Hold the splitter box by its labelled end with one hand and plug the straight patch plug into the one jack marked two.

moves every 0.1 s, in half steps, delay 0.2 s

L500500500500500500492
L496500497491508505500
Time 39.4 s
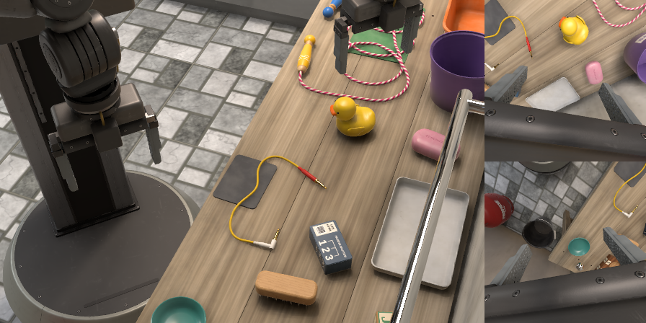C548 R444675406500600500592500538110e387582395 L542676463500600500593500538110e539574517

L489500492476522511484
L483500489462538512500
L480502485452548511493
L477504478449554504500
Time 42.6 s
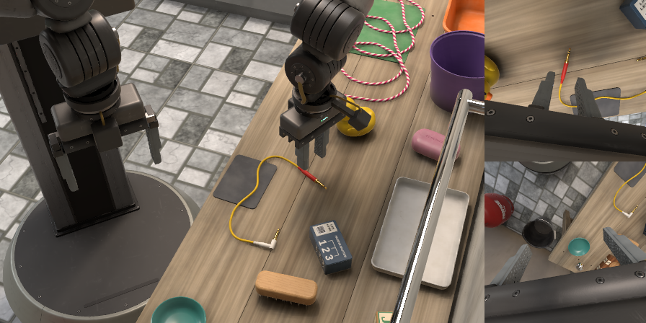C548 R444675406500600500592500538110e387582395 L517718447500600500425500434032e549635496

L497548504e498498490
L500544502e498496490
L500536502
L500524502500498500468
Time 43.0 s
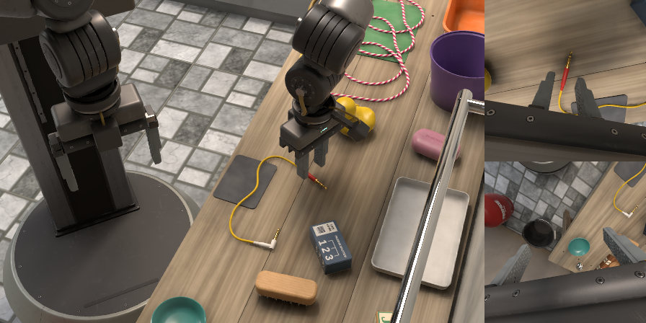C548 R444675406500600500592500538110e387582395 L517725448500600500425500434032e548636495

L500512500
hold
hold
hold
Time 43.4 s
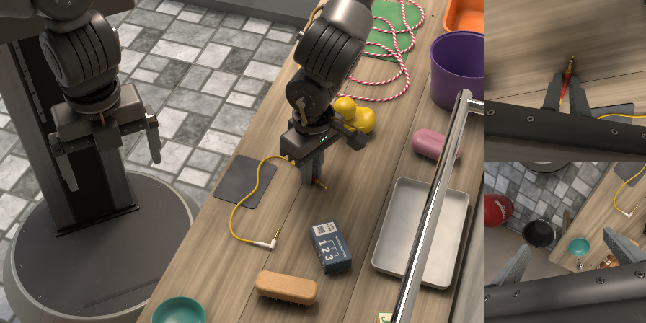C548 R444675406500600500592500538110e387582395 L517730448500600500425500433008e548637494

hold
L498498500
L493482493500494500500e500488490
L484466483500484500500e499472478
L470468469500466500500e493462452
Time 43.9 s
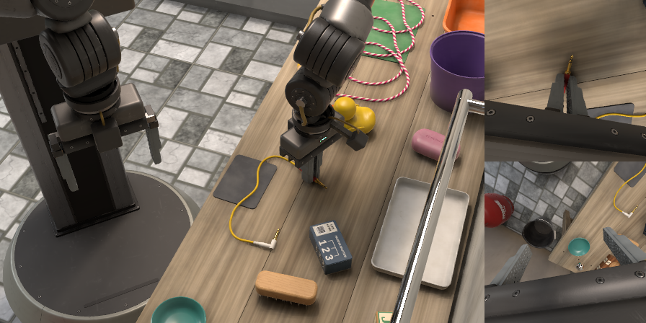C548 R444675406500600500592500538110e387582395 L517729448500600500425500433006e548637494

L458482459500450500500e484466433
L451492450500440500500e476476421
L451496450500438500500e473490427
L453500452500440500500
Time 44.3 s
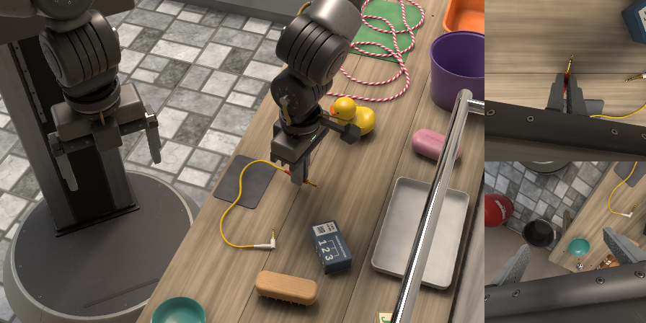C548 R444675406500600500592500538110e387582395 L510724441500600500446500416006e546631485

L454504455500442500500
L459512461500452500500
L467518467500460500500
L481524481500476500500
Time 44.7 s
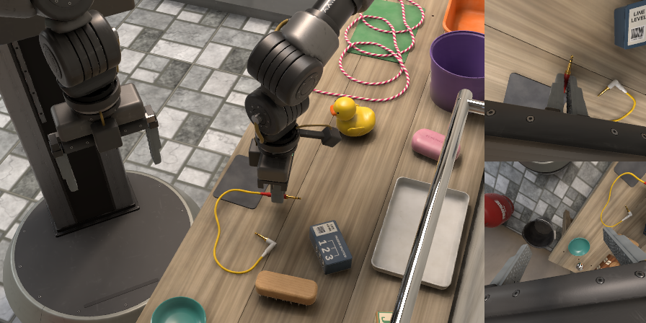C548 R444675406500600500592500538110e387582395 L501724431500600500485500401006e541631472

L493524493
L498516500
L500506500500500500526
hold
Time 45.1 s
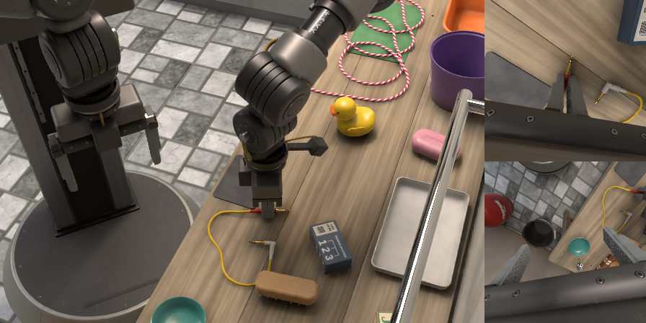C548 R444675405500600500592500538110e387582395 L497729428500600500499500400006e537635466

L500500500
hold
hold
hold
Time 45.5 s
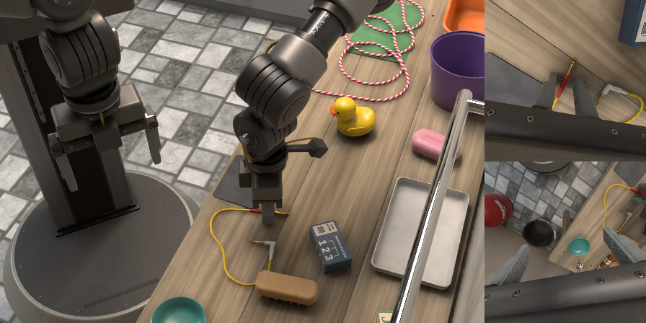C548 R444675405500600500592500538110e387582395 L497729428500600500499500400032e537635466

L500496500
L498474500e504472499
L498452500e505450497
L500442500e505440497
L500446500500500500500e503446496
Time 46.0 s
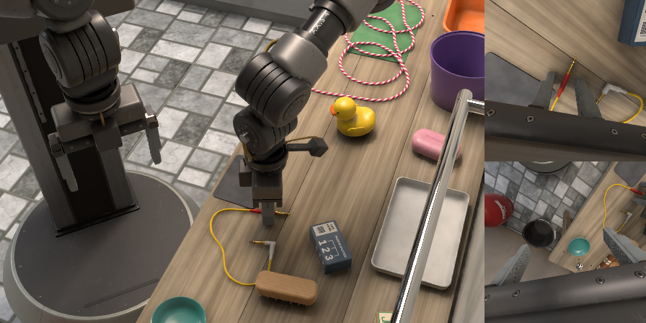C548 R444675406500600500592500538110e387582395 L497728428500600500499500400032e537634466

L500468500e500468498
hold
L500498500
hold
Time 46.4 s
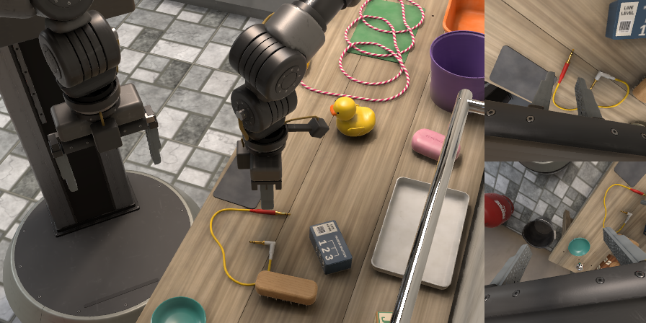C548 R444675406500600500592500538110e387582395 L497718428500600500499500400032e537624465

L500498500
hold
R502500502502504500489
R516510515508520503500
R534524529516538504478 L504498499500504500511
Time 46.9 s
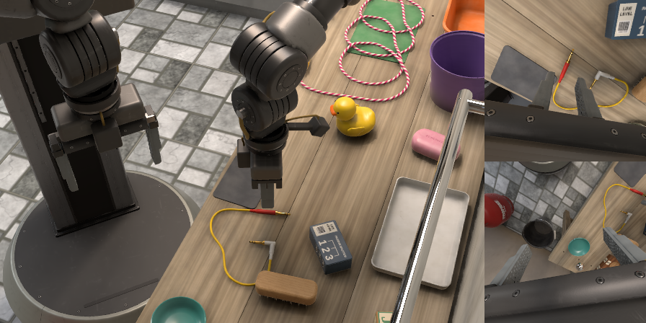C548 R444675406500600500592500538110e387582395 L497717428500600500499500400032e537623465

R550536542526556504500 L522492489499524496500
R561542550530568503482 L544484478499548492522
R565546550533574499500 L561480469498570490500
R565548548533574495489 L566482466496584487515
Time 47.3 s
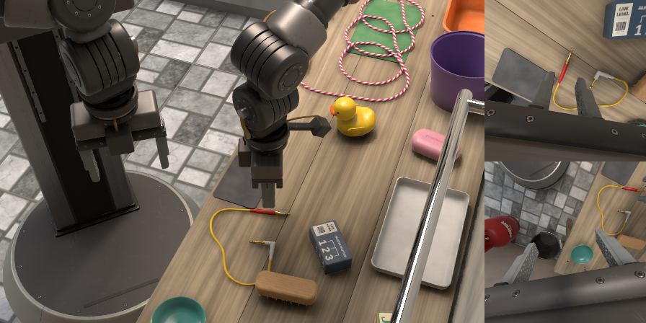C548 R450679411499599510599500515088e392589395 L499717427501600500493500400036e538623465

R564548542534574489500 L564490467492592487500e511480520
R565550538532576487489 L555498468490594488500e513486524
R564550534529576482500 L545508472489588490500
R564550530526576478489 L534514477489580492500
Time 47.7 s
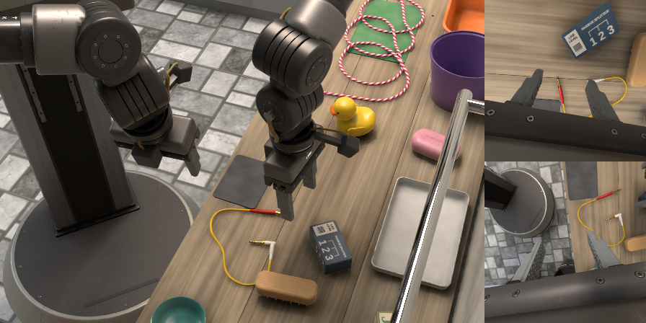C548 R463689420512594531593500464065e395608391 L512714420508600494441500419066e539618468

R565550526523576471500 L525514484489564494500
R562550520519576468489 L514514490492546497500
R558552515515578468500 L505506495494524497500
R555552510513578466500 L500502498
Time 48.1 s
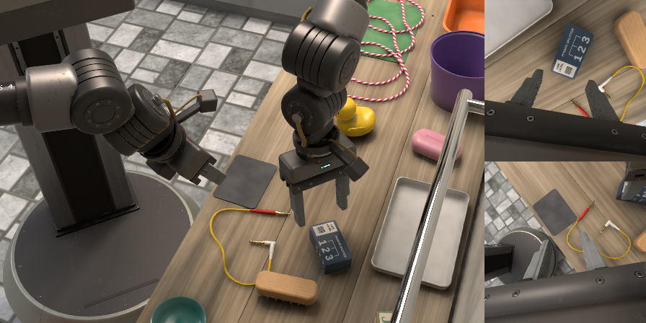C548 R477699427543584533561500421043e389631386 L519716416507598483407500463066e542619474

R548550505507574465500
R538546502503566468500
R529534498500552476500
R516524498498536484500
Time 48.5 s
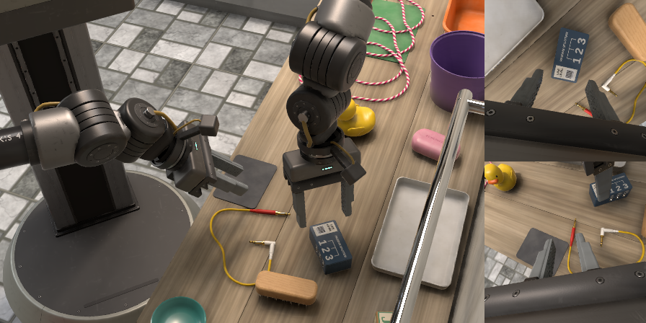C548 R488710429572569510513500401032e384655390 L520717415506598480404500473066e543620476

R509512497498520490500
hold
hold
hold
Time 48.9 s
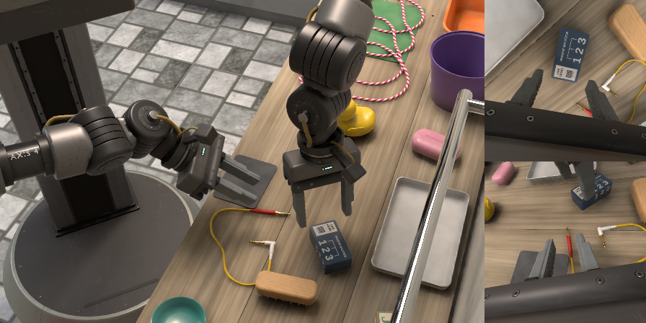C548 R493715429580559489486501401032e384667397 L520717415506598480404500473066e543620476

hold
R506518499 L500516498
R514538498 L501534494
R518550499 L501544494
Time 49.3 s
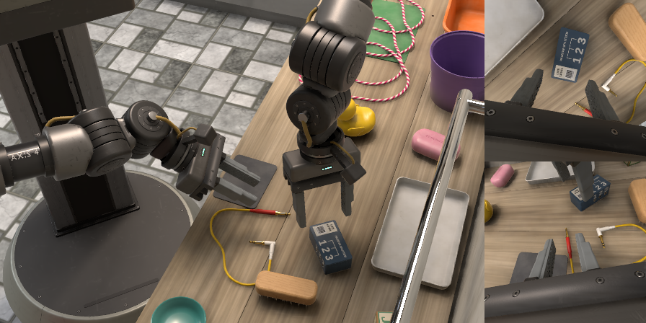C548 R493716429580559488485500401032e384667397 L520717415506598480404500473066e543620476

R518546499 L503542494500502500500
R514536500 L503532496
R508526499500502500468 L500522498500500500460
R502512500 L500510498500500500460
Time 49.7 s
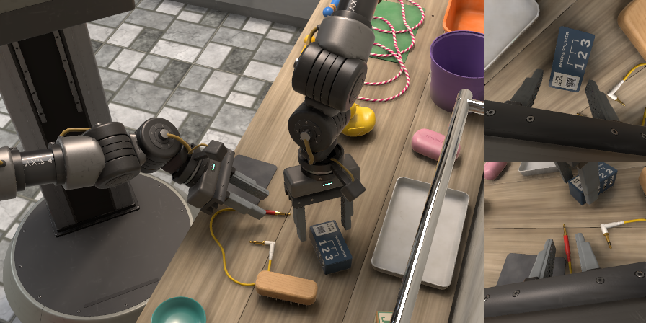C548 R496725428580559488485500401032e386670400 L520726414506598480404500473066e542625474

R500504500 L498504500500500500460
L498500500500500500460
L500500500500500500460
L500498500500500500490
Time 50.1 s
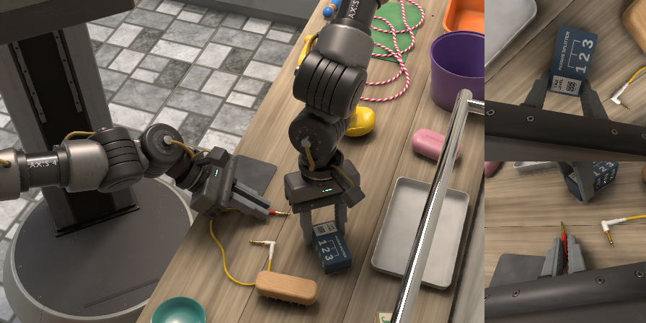C548 R497728428580559487484500401007e387672402 L520728413506598480404500473044e542627473

R500498498 L499498504500502500490
R496484489 L491498519500514500490e506494513
R493472477500502500500 L482498536500530500500e512492526
R490476460500506500500 L481498546500546500500e517492537
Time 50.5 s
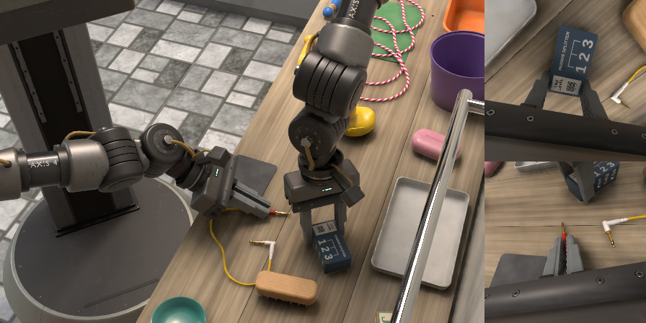C548 R497727428580559488484500401006e387672402 L520728414505598480403500475044e542627473

R491492450500508500500 L483498544500556502500e518492541
R498506459 L494498527500550502500
R504514476 L500500512500536500500
R504512488498502500500 L501500504500520500500
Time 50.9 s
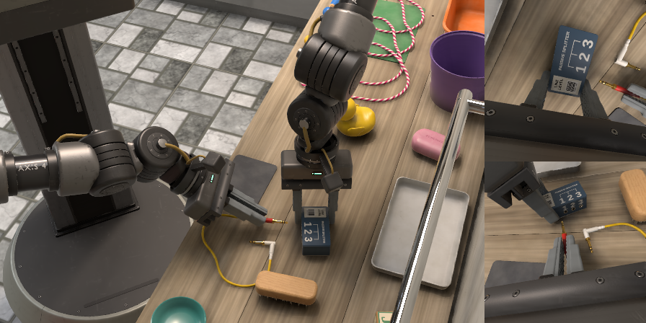C548 R495724420579559485481500402006e384669398 L517727423498598479400500508044e545625480

L500500502
hold
hold
hold
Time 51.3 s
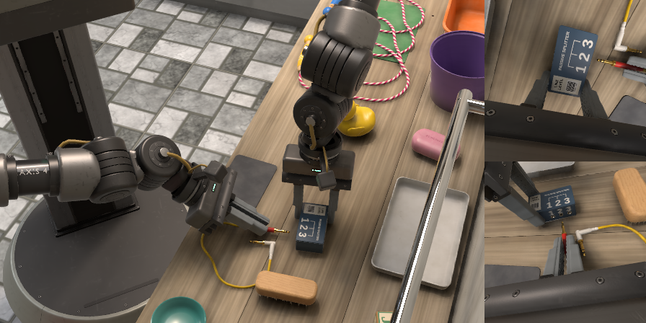C548 R496726418579559483480500402006e384670399 L517728424496598480402500520044e546625482

R504498499500502500500
R508498499500502498500
R512498500500502498500
R514500498
R516500498
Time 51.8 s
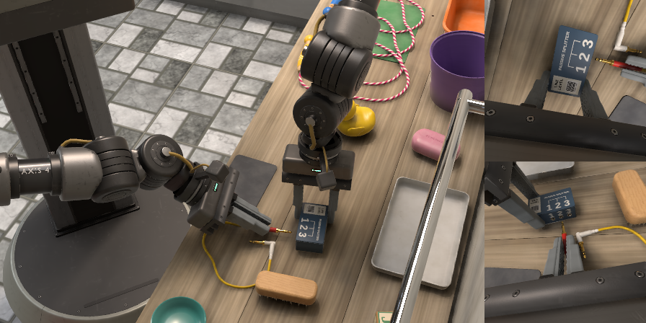C548 R497726417580558483479500402006e385670399 L517728424496598480402500520044e546625482

R515500496
R515498496
R517498496
R519500497 L496500499500502500500
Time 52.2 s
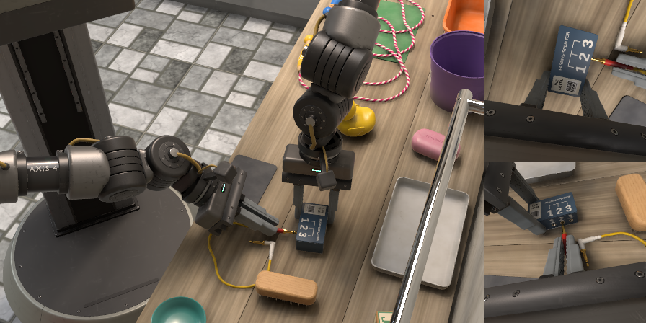C548 R500726417580558482478500402006e387670401 L517728424496598480402500520044e546625482

R521498495 L492500501
R523498495 L486498500500506502500
R525498496 L484498502500508502500
R527498496 L477500503
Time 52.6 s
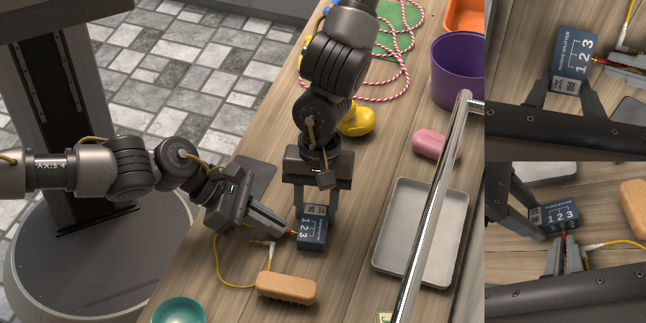C548 R504726416579558483479500402006e390669403 L518728423497598479402501519044e545625482

R525498496 L475500502501510504500
R521498497
hold
hold
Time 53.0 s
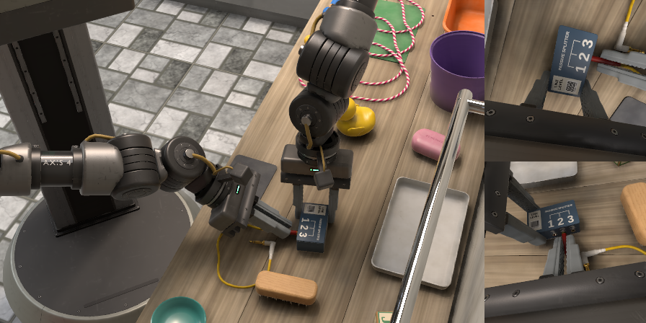C548 R506726416579559483479500402006e392668404 L517728424499598479402503520044e545625481

hold
R512498500 L482500501501508508500
R504498501 L486500502501506508500
R498498502 L492500501501502506500
R491498503 L496500499501500506500
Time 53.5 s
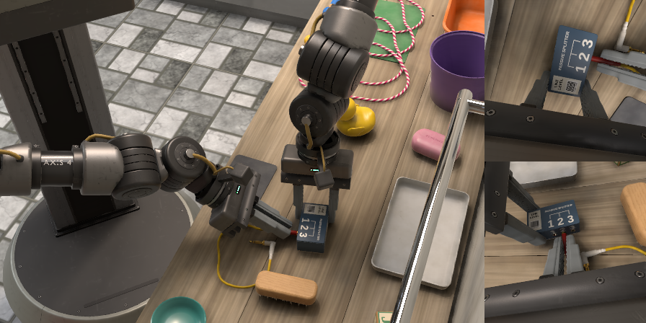C548 R506726416579559483479500402006e392668404 L517728423498598479402503520044e545625481

R491498503 L500500500
hold
hold
R500500500
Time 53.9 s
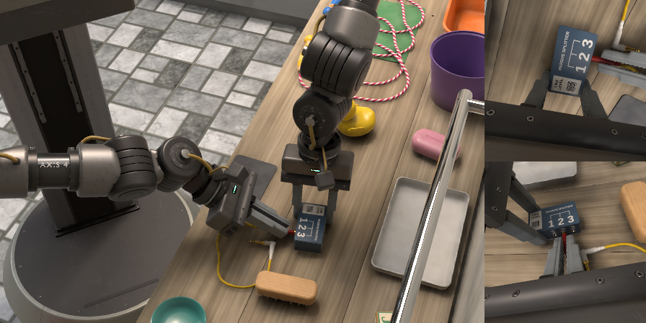C548 R505726416580558482478500402006e391669403 L517728424495598480402499521044e546625482

R502500500500500500513
R502500500
hold
hold
